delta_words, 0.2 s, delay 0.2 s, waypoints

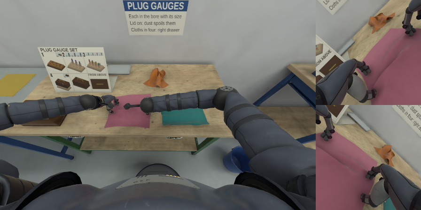R -67 579 380, 0 100 1, -7 -1 100, 47, tips 15 16 124, 23 76 125, 6 79 125, -10 40 66, -22 39 59. L -290 579 394, 1 100 1, -19 1 -98, 48, tips 15 -14 123, 24 -77 125, 6 -77 125, -10 -40 66, -22 -39 59. Base. Head 0 54. Camera 1494, 0 81 58, 100 0 0

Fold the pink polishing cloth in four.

R down 3 away 2 tipaway 1 open 16t501490501i500506500m500505500r500500500l500500500 L down 3 open 15t500513500i500495500m500495500r500500500l501501501 B500500500
